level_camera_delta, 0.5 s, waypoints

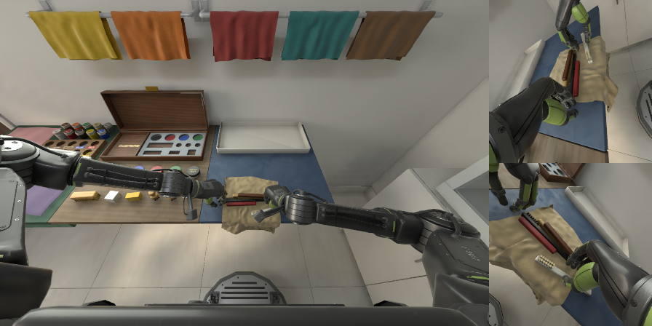R 98 575 287, -1 100 4, -27 -4 96, 22, tips 15 28 124, 21 66 125, 4 66 125, -13 66 121, -28 68 109. L -104 582 300, 2 100 1, -87 2 -49, 6, tips 15 -37 125, 21 -58 125, 4 -58 125, -12 -58 121, -28 -59 110. Base. Head 0 49. Camera 1407, 0 75 66, 100 0 0

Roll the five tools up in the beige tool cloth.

R500516500500500500498t500502500i500498500m500498500r500498500l500498500 L508507501500500500501t500500500i500500500m500500500r500500500
